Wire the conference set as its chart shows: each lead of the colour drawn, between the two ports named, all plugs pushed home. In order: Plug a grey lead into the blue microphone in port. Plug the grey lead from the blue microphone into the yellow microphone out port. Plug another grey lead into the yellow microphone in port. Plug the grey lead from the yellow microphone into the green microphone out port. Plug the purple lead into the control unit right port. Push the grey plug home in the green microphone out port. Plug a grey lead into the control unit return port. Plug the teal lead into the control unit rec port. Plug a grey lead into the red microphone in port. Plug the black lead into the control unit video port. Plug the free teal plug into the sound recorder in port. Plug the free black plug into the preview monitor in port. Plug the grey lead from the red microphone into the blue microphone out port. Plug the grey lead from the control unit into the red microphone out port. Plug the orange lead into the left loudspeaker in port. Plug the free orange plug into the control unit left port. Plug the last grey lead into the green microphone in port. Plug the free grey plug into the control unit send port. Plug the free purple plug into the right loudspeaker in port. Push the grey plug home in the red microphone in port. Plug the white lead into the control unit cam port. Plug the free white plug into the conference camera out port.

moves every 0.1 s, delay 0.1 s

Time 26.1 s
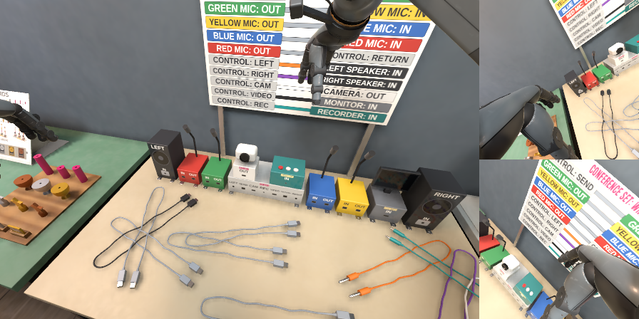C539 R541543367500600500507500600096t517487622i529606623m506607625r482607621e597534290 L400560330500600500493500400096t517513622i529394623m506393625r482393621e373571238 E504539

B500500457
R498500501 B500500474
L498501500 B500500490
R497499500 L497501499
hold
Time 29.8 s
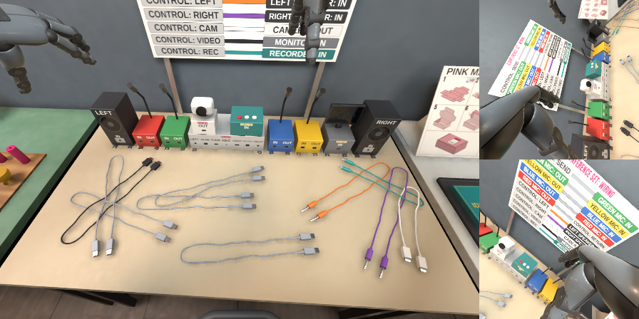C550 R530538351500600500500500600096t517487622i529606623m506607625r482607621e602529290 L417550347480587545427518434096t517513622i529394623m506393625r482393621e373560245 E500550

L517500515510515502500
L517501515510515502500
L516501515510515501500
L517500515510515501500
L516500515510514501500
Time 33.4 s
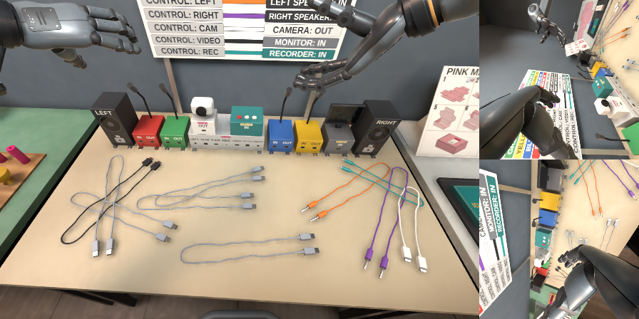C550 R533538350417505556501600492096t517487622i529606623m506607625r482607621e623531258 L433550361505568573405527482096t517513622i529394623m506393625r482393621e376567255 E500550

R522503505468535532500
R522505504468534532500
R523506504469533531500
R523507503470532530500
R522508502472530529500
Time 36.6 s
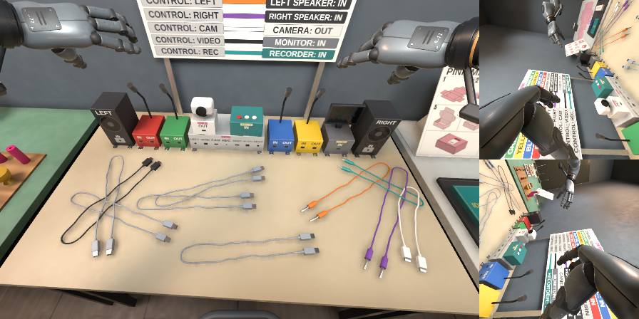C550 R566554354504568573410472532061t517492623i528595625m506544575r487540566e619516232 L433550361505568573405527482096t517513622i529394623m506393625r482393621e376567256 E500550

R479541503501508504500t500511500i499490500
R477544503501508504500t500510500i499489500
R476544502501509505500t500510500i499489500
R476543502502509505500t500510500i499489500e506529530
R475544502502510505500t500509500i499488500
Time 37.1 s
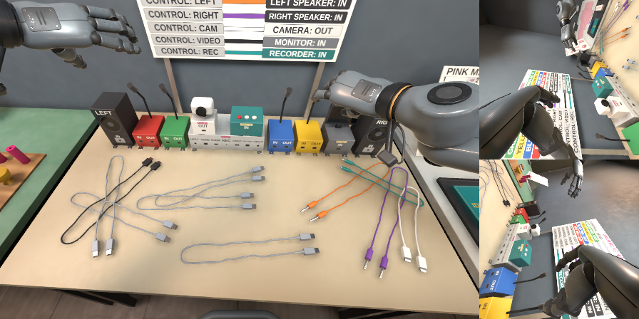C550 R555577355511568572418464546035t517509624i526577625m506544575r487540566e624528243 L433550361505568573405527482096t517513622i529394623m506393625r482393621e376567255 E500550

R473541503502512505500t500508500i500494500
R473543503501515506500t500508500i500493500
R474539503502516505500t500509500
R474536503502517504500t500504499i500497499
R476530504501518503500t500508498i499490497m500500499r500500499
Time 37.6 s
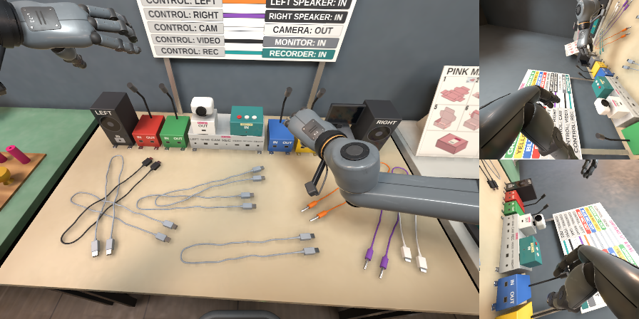C550 R541600357523567571436456563017t517522624i525566625m506544575r487540566e623552264 L433550361505568573405527481096t517513622i529394623m506393625r482393621e376567255 E500550

R477525504500519501500t500502500i500499500m500500499r500500501
R478521504499519499500t500503501i500502501m500501500r500500501
R479518504498518498500t500500501i500502500m500500501e460533531
R481515504497518497500t500502500i500502500
R482515504496518497500
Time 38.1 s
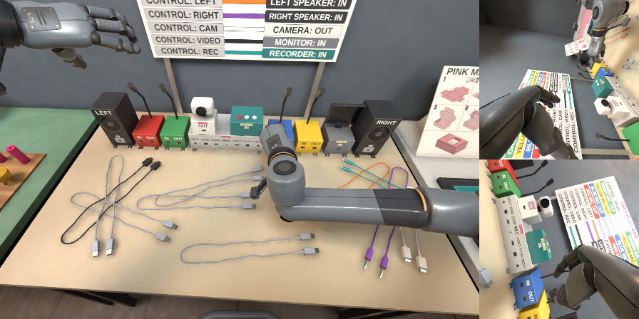C550 R529612359545567559460457581012t517526624i525563624m506544575r487540567e605577282 L433550361505568573405527481096t517513622i529394623m506393625r482393621e376567255 E500550

R482516504494517496500
R481517504493516496500
R480522504493516496500
R481526504493515497500
R484527503494510498500e464510506
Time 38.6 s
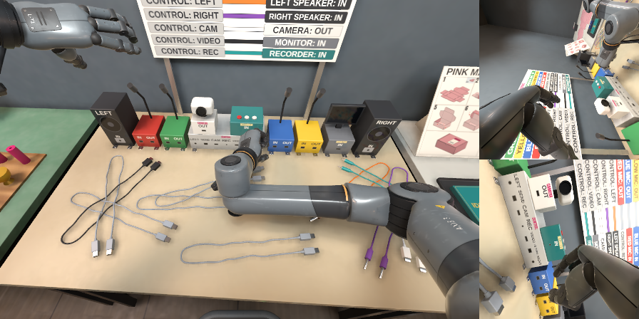C550 R519622360565568534485468594011t517527624i525565625m506544575r487540567e580589293 L433550361505568573405527481096t517513622i529394623m506393625r482393621e376567255 E500550

R488528502496506499500
R493523501498503500500
R496517500499501500500
R498510501
R499504501500500500500
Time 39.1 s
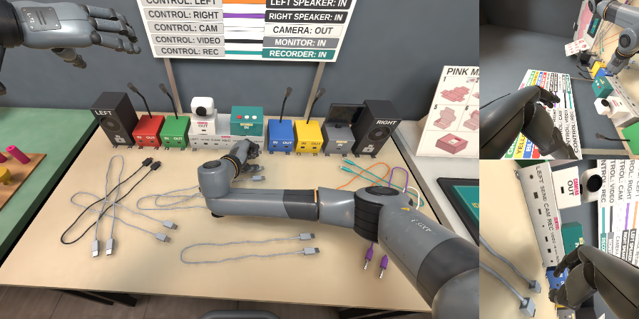C550 R514634361569568524493473596011t517527624i525565625m506544575r487540567e567594294 L433550361505568573405527482096t517513622i529394623m506393625r482393621e376567255 E500550

R500501500
hold
hold
R502507500
R503514501500501500500
R503516501
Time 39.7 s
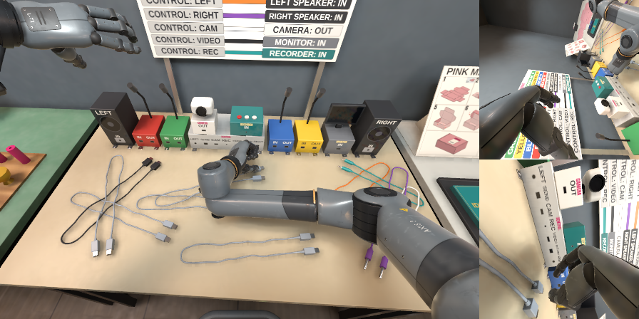C550 R514636361569568524493473596011t517527624i525565625m506544575r487540567e566594293 L433550361505568573405527482096t517513622i529394623m506393625r482393621e376567255 E500550

R502515501
R501513500
R500511500
R500508500
R501507500t501500500
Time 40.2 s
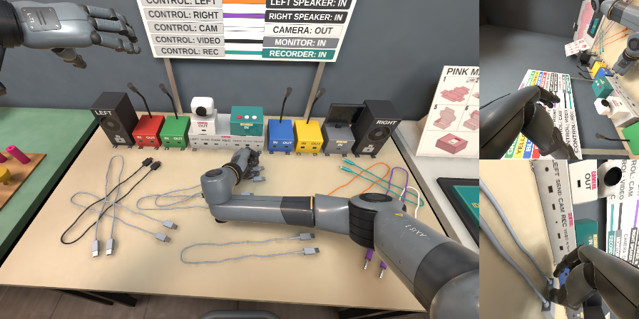C550 R515643361569568524494473596010t516528623i525565625m506544575r487540567e565596292 L433550361505568573405527482096t517513622i529394623m506393625r482393621e376567256 E500550

Rt502502500i500498500
Rt503504501i500496500
hold
Rt503502501i500496500
Rt503502499i500495498m500500499r500500499
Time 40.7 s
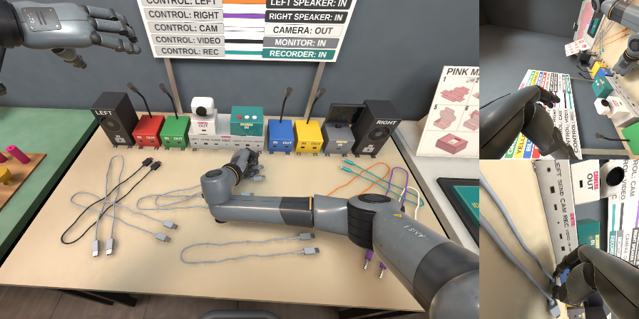C550 R515644362569568523494474596002t515535623i525563625m506544575r487540567e564597292 L433550361505568573405527482096t517513622i529394623m506393625r482393621e376567255 E500550

Rt503512495i499485494m500500497r500500497
Rt504521491i498476489
Rt504522491i498475489m500500497r500500497
Rt505522491m500500497r500500497
Rm500500497r500500497
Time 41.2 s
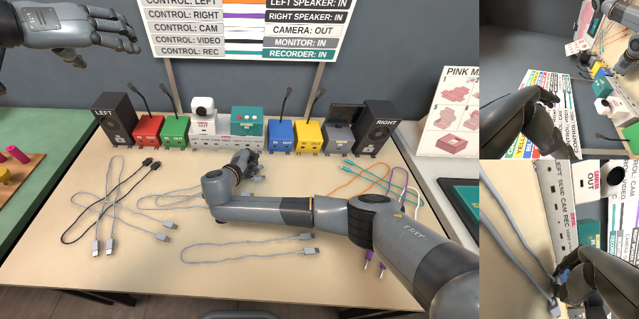C550 R515644361569568523494473596000t513537622i525561624m506544572r487540564e564597291 L433550361505568573405527482096t517513622i529394623m506393625r482393621e376567255 E500550

Rt507522491m500500497r500500497
Rm500500497r500500497
hold
R501500499t508521491m500500497r500501497
R501490499499500500500e505494504
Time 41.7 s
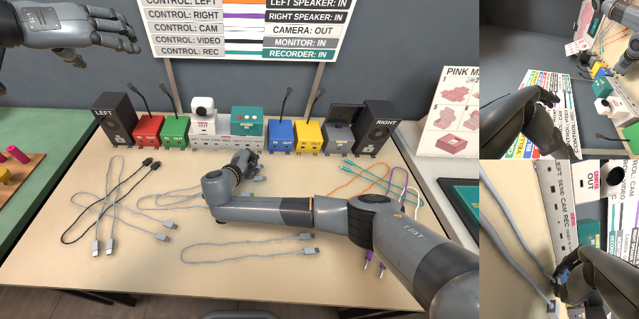C550 R515645362569568524494473596000t512537622i525560624m506544568r487540559e564597292 L433550361505568573405527482096t517513622i529394623m506393625r482393621e376567256 E500550

R502479500498498501500t508519493i498479491m500500497
R503471501495494502500t508515495i499482493r500501499
R505471500492491502500t507513496i499485494m500501498
R506476499491488502500t506511497i499487495r500501499
R507484499490486502500t506514495i499484494
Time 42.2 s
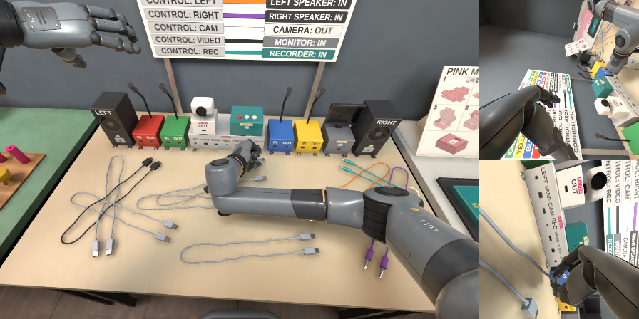C550 R516634361566571524486480597000t514536622i525561624m506544564r487542557e572592293 L433550361505568573405527482096t517513622i529394623m506393625r482393621e376567255 E500550

R508490499490485501500t505517494i498482493
R508492499490485501500t505520492i498480491e527485498
R508494499491484500500t505522491i498477490
R509494499493483500500t506523490i498476489
R509496499495482500500
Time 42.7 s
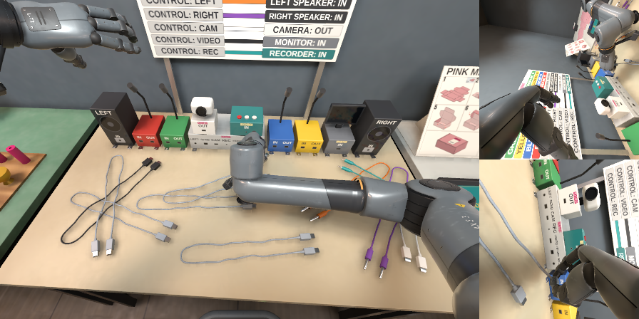C550 R520629361557578527460498591000t514536622i525560624m506545563r486543556e587585292 L433550361505568573405527482096t517513622i529394623m506393625r482393621e376567255 E500550

R509497499497482500500
R510499500499482500500
R511501501502482500500
R511503501505482501500
R511503502507483503500
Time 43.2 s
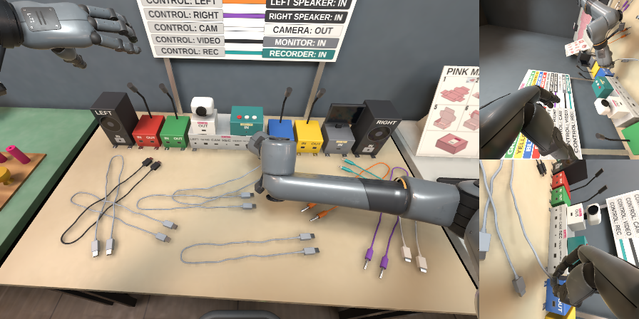C550 R525628361546579541431502572000t514537622i525560624m506545563r486543556e601578286 L433550361505568573405527482096t517513622i529394623m506393625r482393621e376567255 E500550

R512505503508484505500
R511506504509484506500
R511508505509485507500
R512509507509486507500
R512512511509486507500
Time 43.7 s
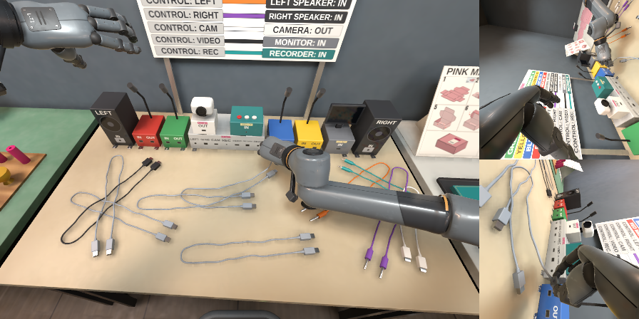C550 R530630364523574563413486547000t514537622i525560624m506545563r486543556e612577273 L433550361505568573405527482096t517513622i529394623m506393625r482393621e376567255 E500550

R512515514507488507500
R509515514504493505500
R504513514
R500508511t507519493i498479491
R500504506t506512496i499486494m500500499
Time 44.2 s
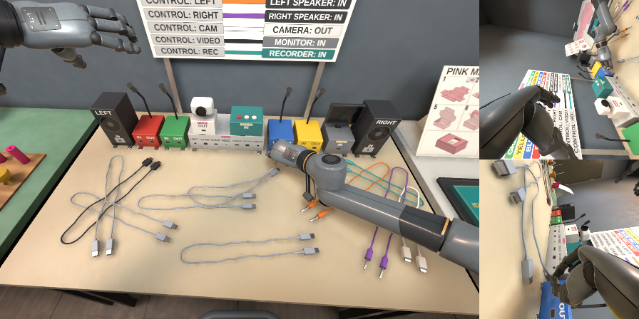C550 R534637371504568573408473530000t514537622i525560624m506545563r486543556e610588265 L433550361505568573405527482096t517513622i529394623m506393625r482393621e376567255 E500550

R500502503t506508498i499490496
hold
hold
Rt502510497m500500501
hold
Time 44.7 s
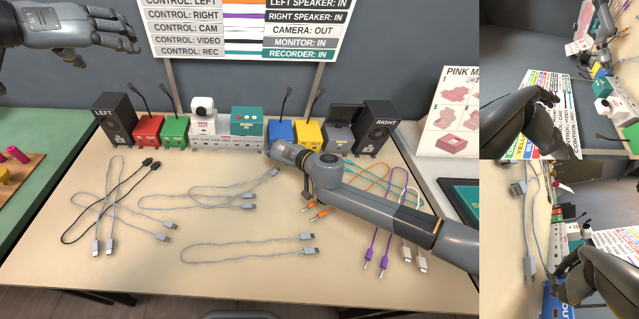C550 R533638373504568573408473530002t517535623i525561624m506545563r486543556e609590265 L433550361505568573405527482096t517513622i529394623m506393625r482393621e376567255 E500550

hold
R501502502499498501500
R502503504498496502500
R502502506
R501500506
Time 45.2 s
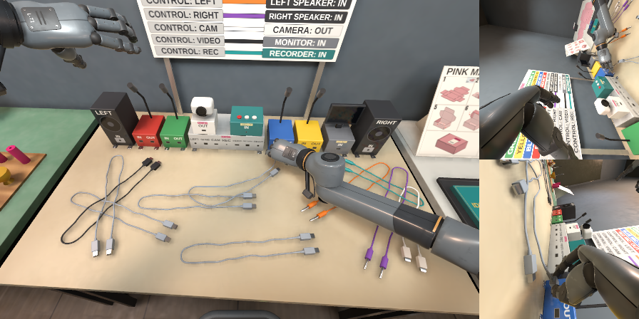C550 R534639374501569572408472528001t516535623i525561624m506545563r486543556e609589266 L433550361505568573405527482096t517513622i529394623m506393625r482393621e376567256 E500550

R500500506
R500500506
R500501504
R501500503t502511496i499489496
Rt502514495i499486495
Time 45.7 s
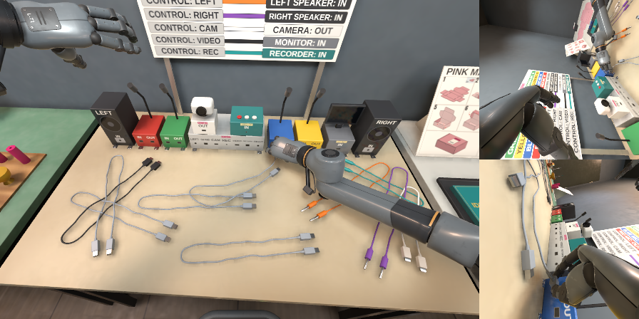C550 R534639376500569572408472527001t516535623i525561624m506545563r486543556e608589268 L433550361505568573405527482096t517513622i529394623m506393625r482393621e376567256 E500550

R501501503t503517494i499484494
R500501503t503519493i498481492
Rt504521492i498479491
Rt504524491i498477490
hold
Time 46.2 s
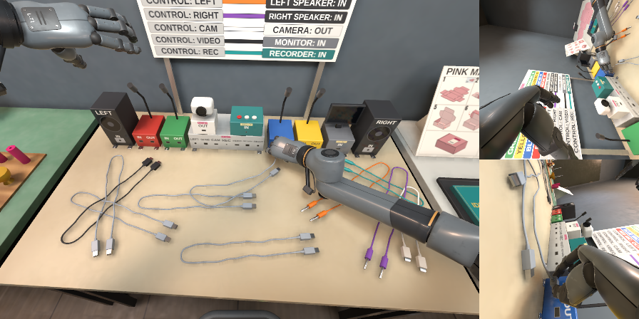C550 R534639377500569572408472527000t514536622i525560624m506545563r486543556e607589268 L433550361505568573405527482096t517513622i529394623m506393625r482393621e376567256 E500550

Rt506524491
Rt507526489i498476488
R500500502500500501500t507527488i498474487
R500500503500500502500i498473486
R500500505
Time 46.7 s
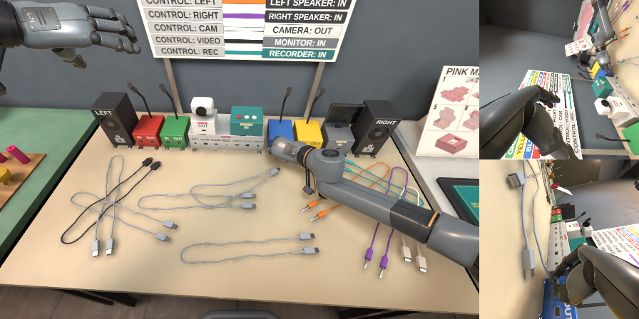C550 R534639377499570572408471527000t513536622i525559624m506545563r486543556e607590268 L433550361505568573405527482096t517513622i529394623m506393625r482393621e376567256 E500550

R500501507
R500502508
R500502508
R500502510
R500502511
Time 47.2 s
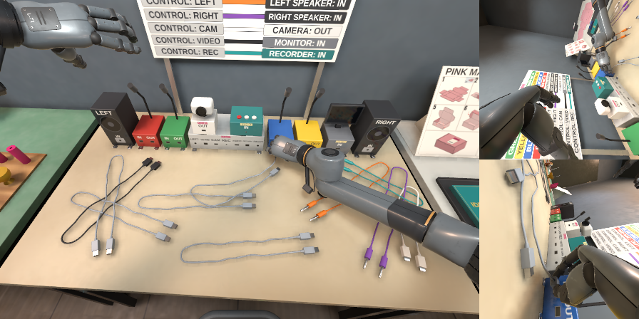C550 R534640378499570572408470527000t513536622i525559624m506545563r486543556e606591269 L433549362505568573405527482096t517513622i529394623m506393625r482393621e376567256 E500550

R500503512 L499502503
R500503513
R500503511
R501503511
hold
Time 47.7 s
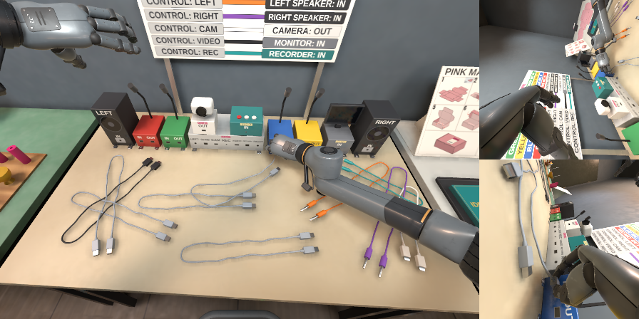C550 R534640380498570572409470527000t513536622i525559624m506545563r486543556e605591271 L433549362505568573405527482096t517513622i529394623m506393625r482393621e376567257 E500550

R501503510
R501500505
R501499501
R501499499 L501501503
R501498498 L501500501
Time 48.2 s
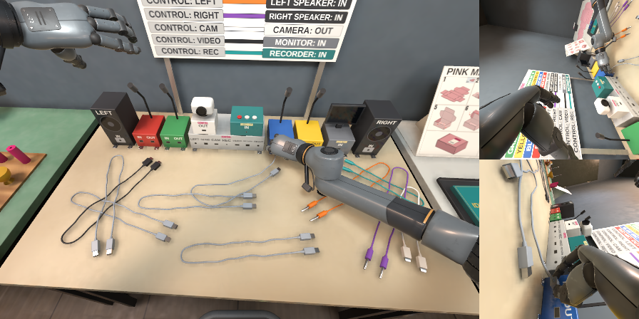C550 R534640379499570572409470528000t513535622i525559624m506545563r486543556e606590269 L433550361505568573405527482096t517513622i529394623m506393625r482393621e376567255 E500550

R500498498
hold
R500499498
hold
Rt506520492i499481491
Rt502506498i500494498
R500499499t500499500i500501500
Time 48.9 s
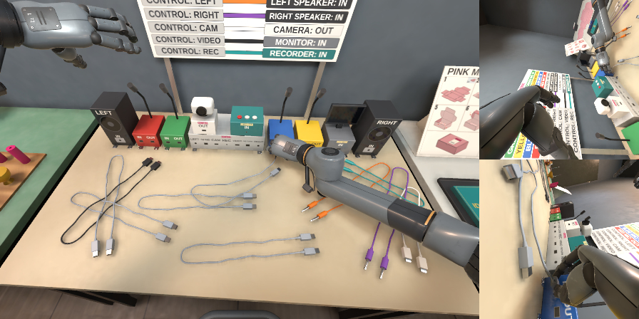C550 R534639378499569572409470527000t512536622i525559624m506545563r486543556e606590268 L433550361505568573405527482096t517513622i529394623m506393625r482393621e376567255 E500550

Rt500498500i500501500
Rt500498500i500501500
R500499499t500498500i500501500
Rt500497500i500502500
Rt500498500i500502499
R500498498i500501500
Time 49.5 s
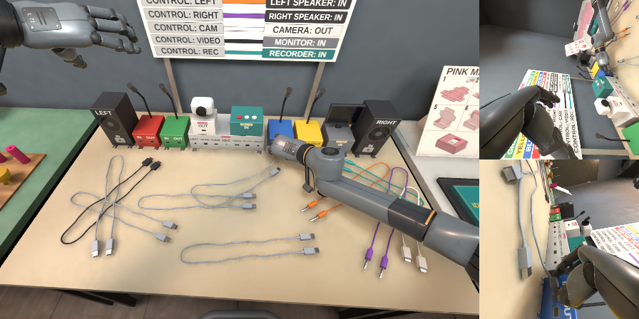C550 R534639378499569572409470527005t512532622i525563624m506545563r486543556e607590269 L433550361505568573405527482096t517513622i529394623m506393625r482393621e376567255 E500550

R500491494t502497500m500499504r500499504
R500483488t503495501i500502501m500500506r500499505
R499474480t504496501m500500506r500500506
R498471474500501501500t503497501i500502500m500500506r500499506
R497476471500506505500m500500505e514492481
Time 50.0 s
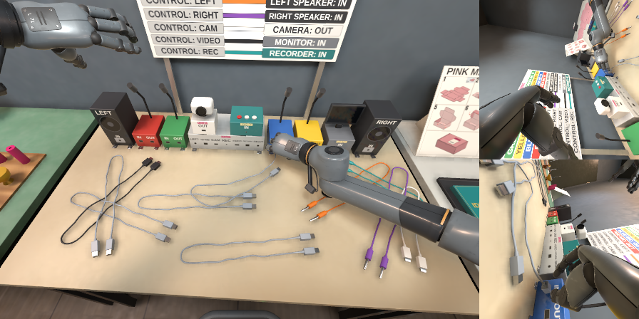C550 R534632373499569572409470527011t515527623i525565625m506544569r487542561e612584267 L433550361505568573405527482096t517513622i529394623m506393625r482393621e376567255 E500550

R496485472501511508500i500501500m500499504r500499503e506511474
R496495478502514509500r500499502
R497502485502516509500m500500501
R498506490502518507500r500500501
R498508493502519505500
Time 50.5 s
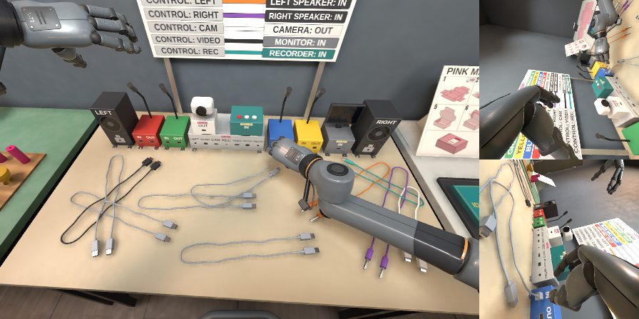C550 R532626360504568573421458544012t516526623i525566625m506544574r487540566e613591254 L433549361505568573405527482096t517513622i529394623m506393625r482393621e376567256 E500550

R496509495502519503500
R496510496501518500500
R496511497499518496500
R496510499497518494500
R495510500495517493500e472515514
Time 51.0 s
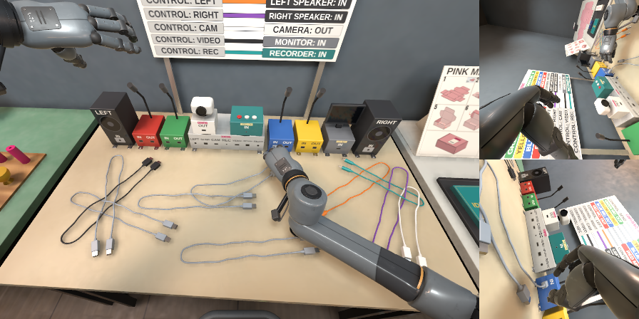C550 R530631357527567569441455567013t516526623i525566625m506544575r487540567e600606249 L433549361505568573405527482096t517513622i529394623m506393625r482393621e376567256 E500550

R495509500493516492500
R496508501493514492500
R496508500493512493500
R497505500495508496500
hold
